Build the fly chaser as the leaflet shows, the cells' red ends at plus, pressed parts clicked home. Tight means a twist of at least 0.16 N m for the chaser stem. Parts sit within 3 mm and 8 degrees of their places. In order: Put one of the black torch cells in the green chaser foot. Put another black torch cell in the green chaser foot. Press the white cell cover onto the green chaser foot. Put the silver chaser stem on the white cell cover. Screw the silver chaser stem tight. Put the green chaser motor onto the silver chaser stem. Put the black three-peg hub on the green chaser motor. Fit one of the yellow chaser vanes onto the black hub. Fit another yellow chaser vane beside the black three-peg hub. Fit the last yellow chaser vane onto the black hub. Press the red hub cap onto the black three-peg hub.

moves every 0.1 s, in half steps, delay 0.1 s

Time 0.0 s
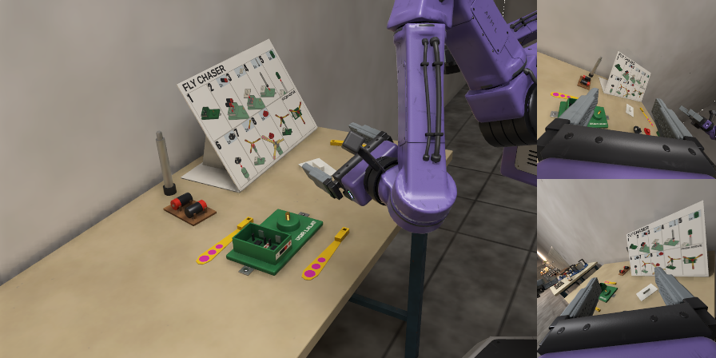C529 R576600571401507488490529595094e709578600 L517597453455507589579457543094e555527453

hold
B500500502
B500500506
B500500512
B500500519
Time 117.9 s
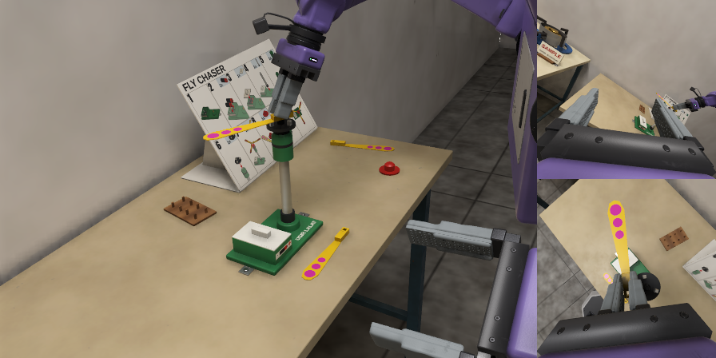C529 R495594487460589480456500590014e581544553 L520578345416507553545457578094e552507365

R461508525
R465510521
R473512517501498502500
R485510510
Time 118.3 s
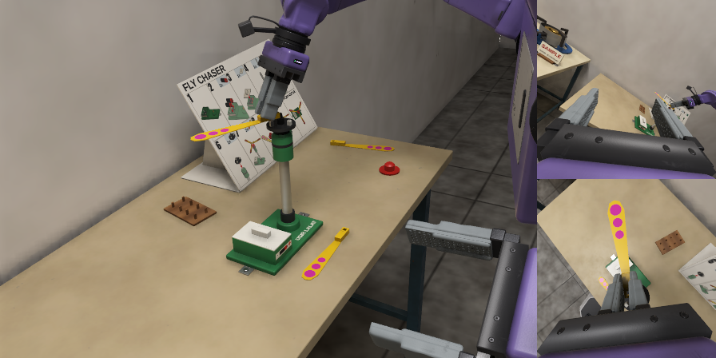C529 R490596490460589480456500590014e579545552 L520578346416507553545457578094e552507365

hold
hold
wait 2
R500504500
R500508500
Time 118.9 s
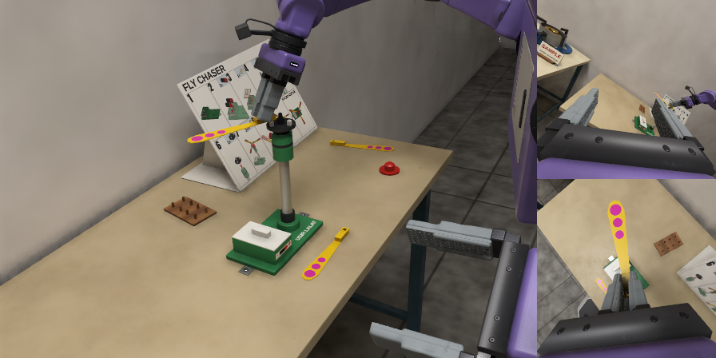C529 R488597491459589480455499589014e578546552 L520578346416507553545457578094e552507365

R500510500
R500510500
R501512502
R500512500
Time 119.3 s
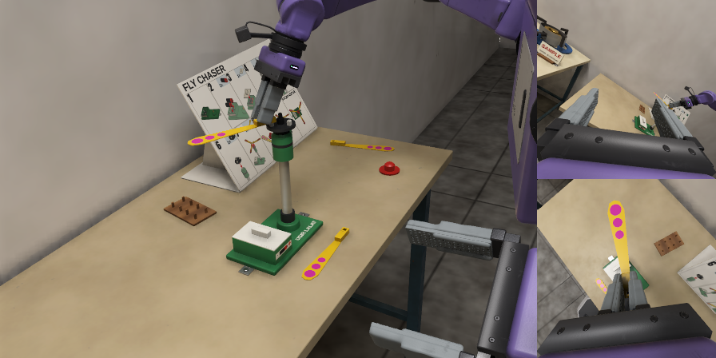C529 R488599491460589480455499589014e578547552 L520578346416507553545457578094e552507365

R500512500
R500510500
hold
hold
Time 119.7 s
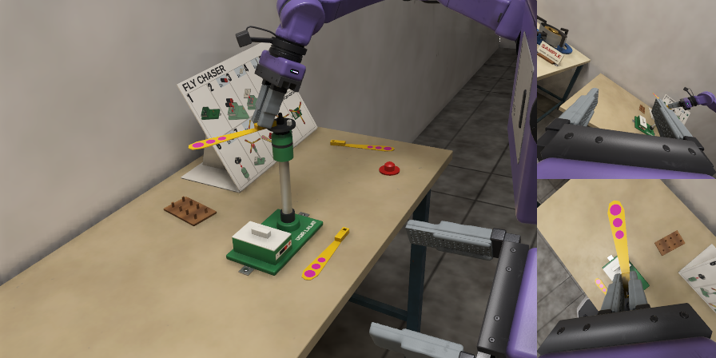C529 R488600491459589480455499589014e578547552 L520578346416507553545457578094e552507365

R500502500500500500512
hold
hold
hold
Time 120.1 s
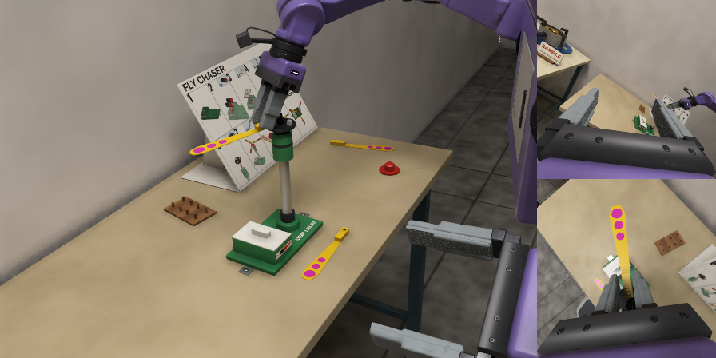C529 R488601491459589480455499589026e578547552 L520578345416507553545457578094e552508365

R500498500
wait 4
R500484500
R503466497
R516448484502498499500
R534444469502494499503
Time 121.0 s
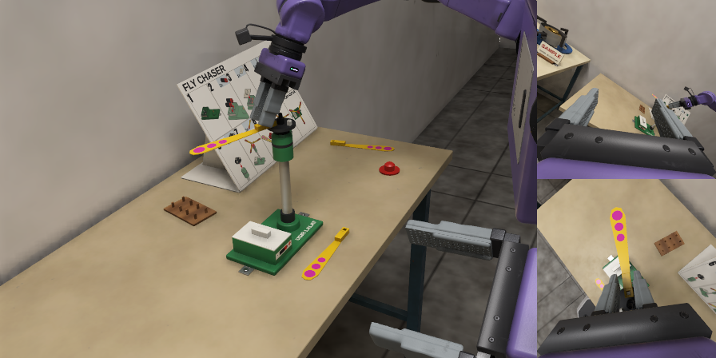C529 R488597491459589480455499589026e579545551 L520578346416507553545457578094e552507365

R563456445503490497500
R587482430505486496500
R601524431508484494500
R602562444508482494505
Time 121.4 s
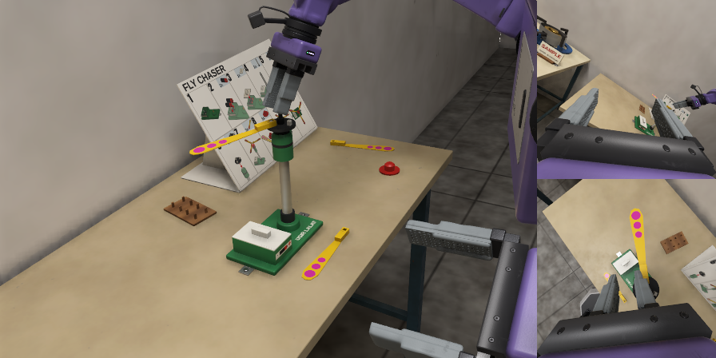C529 R500591481462590480449498586029e581541551 L520578345416507553546457578094e552507365

R590600467506480492500
R576622488506478492503
R562632506505476491500
R550636516506476492500
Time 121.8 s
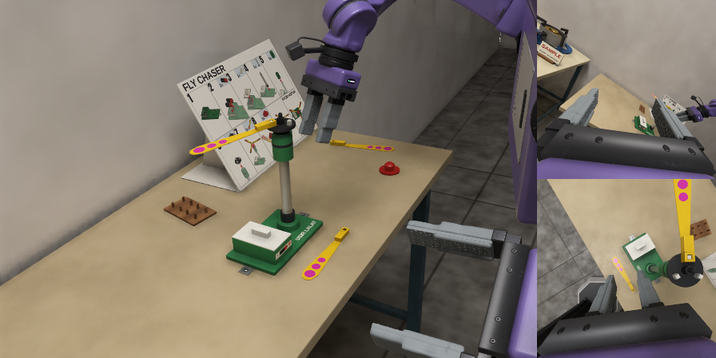C529 R514605476467592480441496580037e582544553 L520579345416507553546457578094e552508365

R541638523506474492500
R534638529506474492500
R527634529507474489500
R522624529505474491500
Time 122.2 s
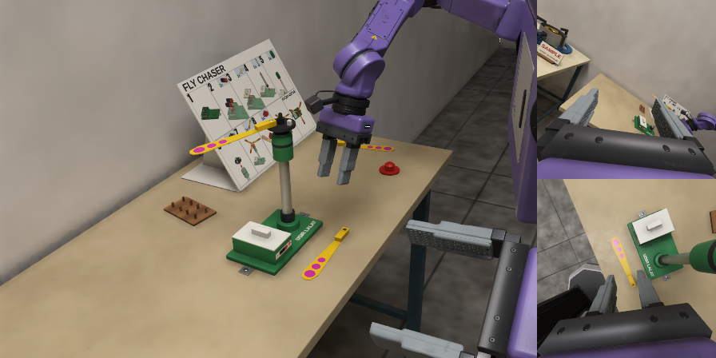C529 R521629479475595479429497570037e581553557 L520578345416507553545457578094e552507365

R518608524505476491500
R513588518504480492500
R509564511502486496500
R504544505500492497500
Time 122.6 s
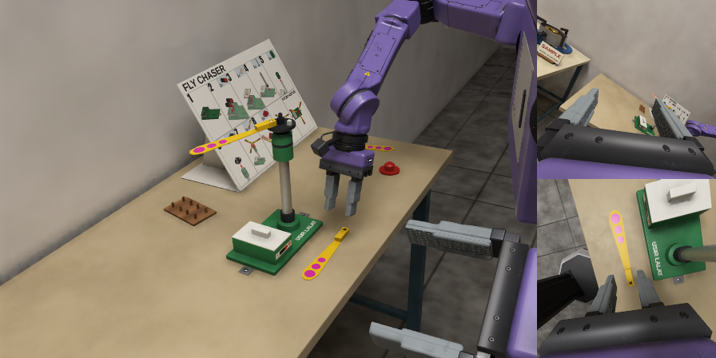C529 R525651484485597479418500558037e578563556 L520578346416507553545457578094e552507365

R501524502
hold
hold
hold
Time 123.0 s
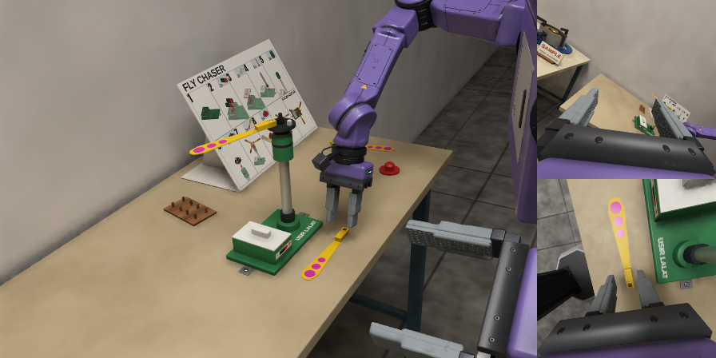C529 R525656484486597478417500556037e578564556 L520578346416507553545457578094e552507365

R498510501501498502500
R498522501
R497534503
R497538500
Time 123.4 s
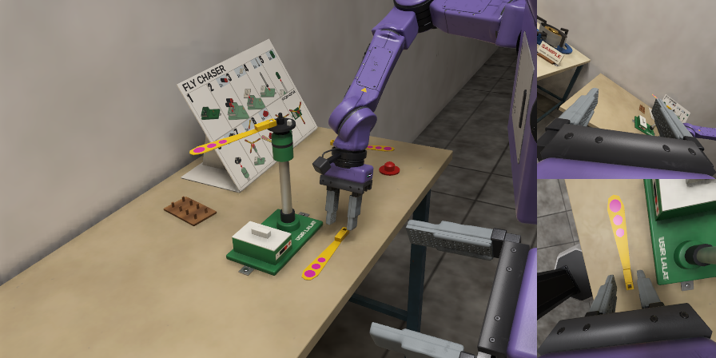C529 R525658484486597479416500555037e577565556 L520578345416507553545457578094e552507365

R498534501
R500524500
R500514500
R500506500
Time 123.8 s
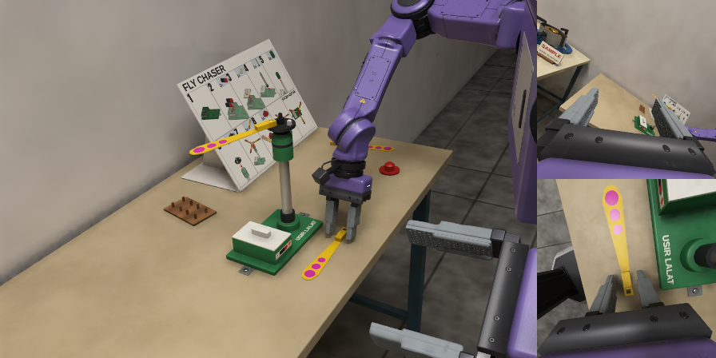C529 R525664484486597479416500555037e576568554 L520578346416507553545457578094e552507365

hold
R500500500500500500463
hold
hold
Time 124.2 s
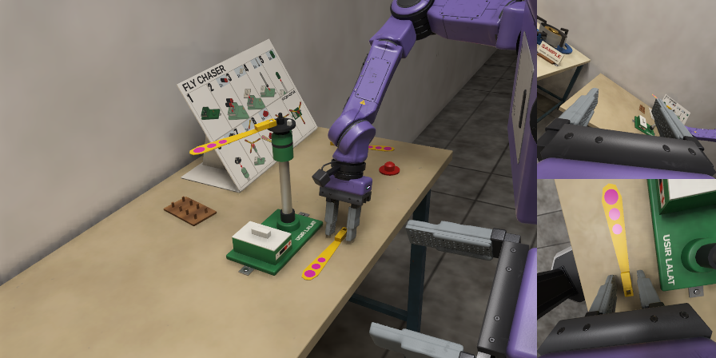C529 R525664484486597479416500555014e576568554 L520578346416507553545457578094e552507365

hold
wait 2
R503482500500506500500
R504460499500514497500
R512430490500532497500e512470508
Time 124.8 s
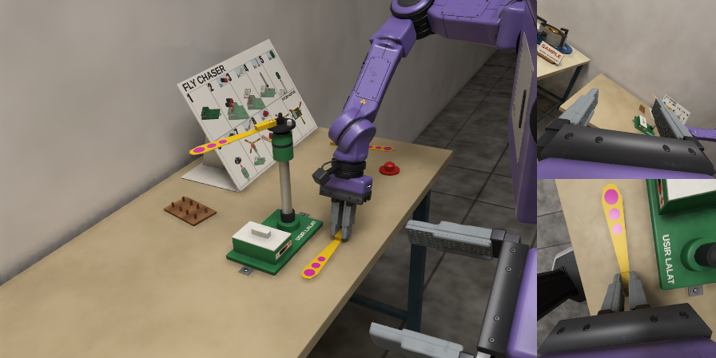C529 R525661484485597479418500558014e576567555 L520579346416507553545457578094e552507365

R520406480501550494500e512460508 Le499500498
R530384467499564493500
R533370459499572493500
R534366453496578493500
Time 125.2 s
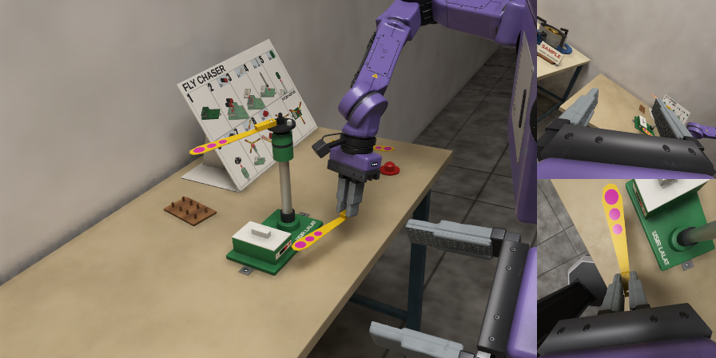C529 R528645481483597484438502579014e578561556 L520578346416507553546457578094e552507365

R530364449496580493500
R522362448495580494500
R513362447495578494500
R499360449493578495500
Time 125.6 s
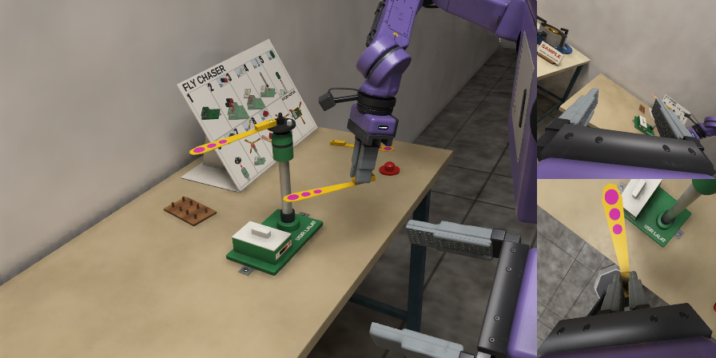C529 R533618471479597491488506599014e577547551 L520578346416507553545457578094e552507365

R484360453493580495500
R465362464495580494500
R448368478499580493500
R425382500501580492500
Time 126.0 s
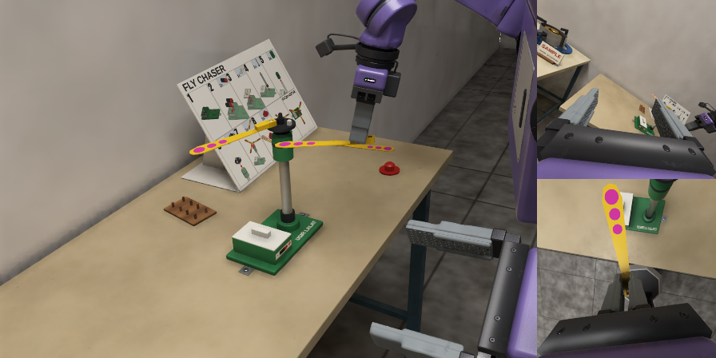C529 R530597465480598497531509595014e575539544 L520578345416507553545457578094e552507365

R407400523504580492500
R394432555505580493500
R392462580509580495500
R396494600510580497500
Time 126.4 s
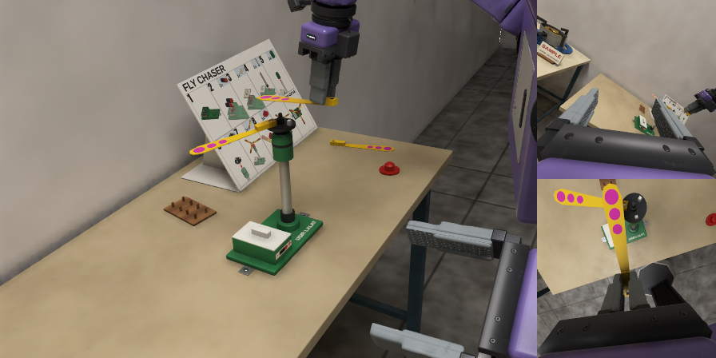C529 R511580472488599509577504564014e572529531 L520579345416507553545457578094e552507365

R405518611512580498500
R419540615513576500500
R432554609514572501500
R449558592513562503500
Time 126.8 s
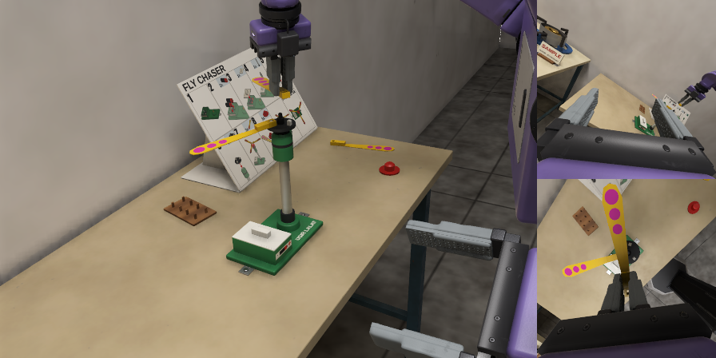C529 R496585491496598520598499522014e568533526 L520579345416507553545457578094e552507365

R464558572513550503500
R476548549510536502500
R483538530507524502500
R490522513504514502500
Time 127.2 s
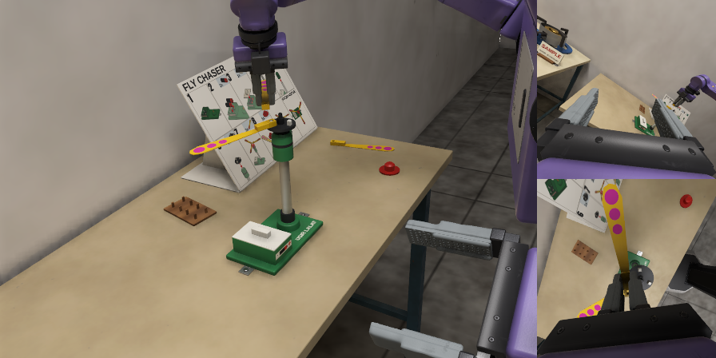C529 R491593500501597525600499498014e565537525 L520578346416507553545457578094e552507365

hold
hold
hold
R514504507
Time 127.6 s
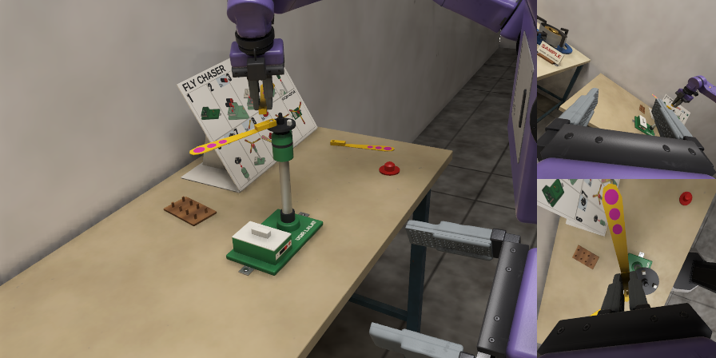C529 R490595501502596527600500493014e564538525 L520578345416507553545457578094e552507365

R526506515
R536508522
R539508525499498498500
R535510520
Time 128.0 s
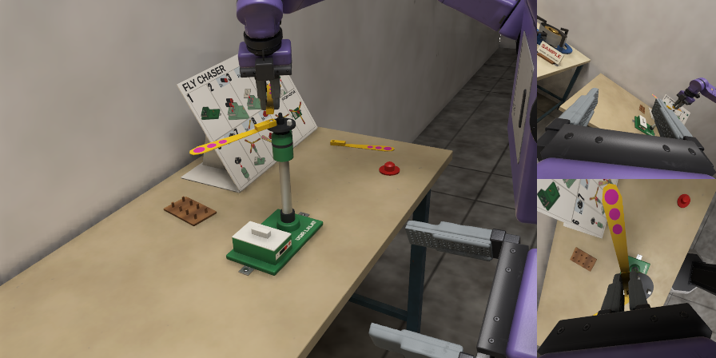C529 R495596504501596527600500494014e567537531 L520578346416507553546457578094e552507365

R526512515
R515510508
hold
hold
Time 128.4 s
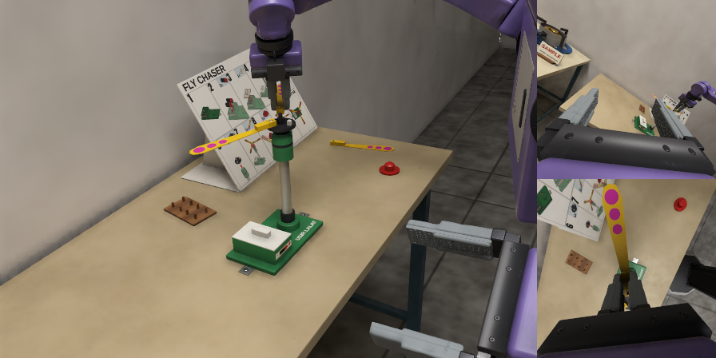C529 R499598506502596526600500494014e569537535 L520578345416507553546457578094e552507365

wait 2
R500504500
R500508500
R500510500
R501510502
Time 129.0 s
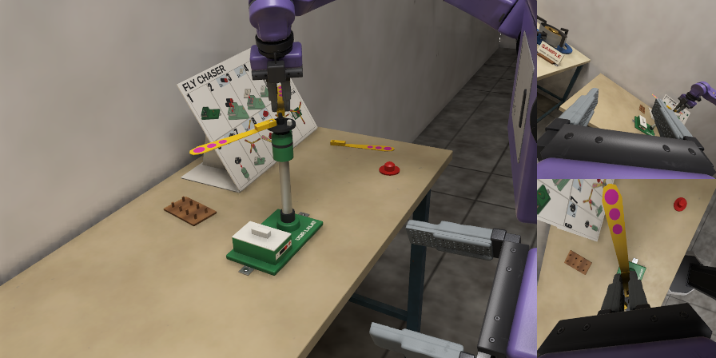C529 R499599506502596526600500494014e569538535 L520579345416507553545457578094e552507365

R501510502
R500512500
R500512500
R500510500
